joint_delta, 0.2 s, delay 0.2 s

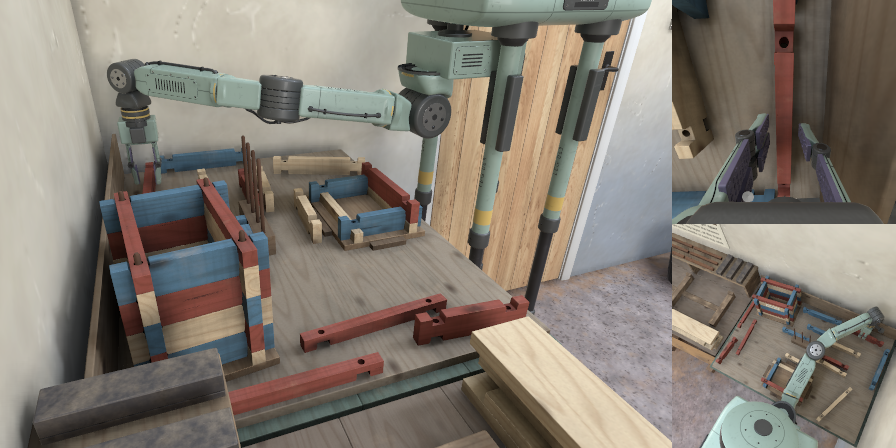R joints -5 100 95 44 -101 -93 -125, 887 -198 877, 0 0 -100, 100 -6 0, 38. Torso joints 617. Base. Camera 843 1017 1340, -32 -82 -47, -93 36 1

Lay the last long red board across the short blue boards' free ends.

R496489500508507509496472 B500500500
